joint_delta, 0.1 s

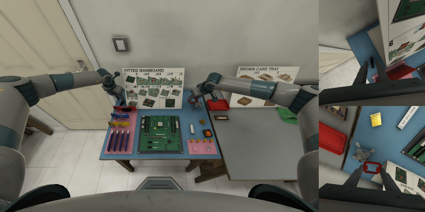R joints 73 46 -94 99 -119 59 41, 686 -245 92, 35 13 -93, -34 94 0, 65. L joints 78 41 -102 80 -102 57 -156, 717 294 57, 20 -7 -98, -35 -94 0, 29. Torso joints 805. Base. Head 0 52. Camera 132 0 723, 61 0 -79, 0 -100 0

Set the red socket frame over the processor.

R525501481582541505420490 L501500500501500501500500 T499 B500500500
